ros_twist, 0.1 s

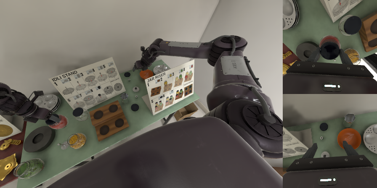R 655 -288 961, 54 9 -84, -1 -99 -11, 87. L 519 347 941, 0 0 -100, -58 -82 0, 65. Base. Head -27 56. Camera 120 -32 1478, 50 -26 -83, -46 -89 0

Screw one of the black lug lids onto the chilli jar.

right_twist: {linear: {x: -0.071, y: 0.239, z: 0.002}, angular: {x: 0.15, y: -0.27, z: 0.46}}
right_gripper: {position: 0.110}
left_twist: {linear: {x: 0.011, y: -0.021, z: 0.078}, angular: {x: -0.01, y: 0.01, z: 1.51}}
left_gripper: {position: 0.055}
cmd_vel: {linear: {x: 0.000, y: 0.000}, angular: {z: 0.00}}
head: {pan: 0.00, tilt: 0.00}
